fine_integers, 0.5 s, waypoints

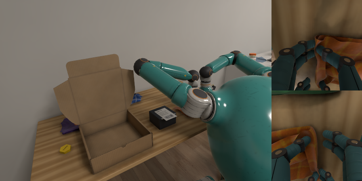R 320 -27 830, -7 -3 -100, -98 -18 7, 24, tips 0 -21 145, 12 20 147, -12 20 146. L 300 85 830, -6 -1 -100, 98 17 -6, 0, tips 0 7 145, 12 -9 147, -12 -8 147. Base. Camera -398 628 1362, 89 -25 -39, -30 -95 -9
32042,-2741,83027,23682,-19620,-566,2430,0,-2130,14525,1152,2011,14656,-1151,2011,14636,30037,8540,82997,-19888,-23713,701,0,0,733,14451,1151,-895,14721,-1152,-829,14672,0,0,0

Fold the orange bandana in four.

31159,-2880,83027,23481,-19618,-750,5393,0,-3623,14551,1151,3595,14684,-1152,3505,14679,29923,8447,82940,-19933,-23665,703,97,0,-1961,12859,1152,1337,13540,-1151,1407,13554,0,1,0
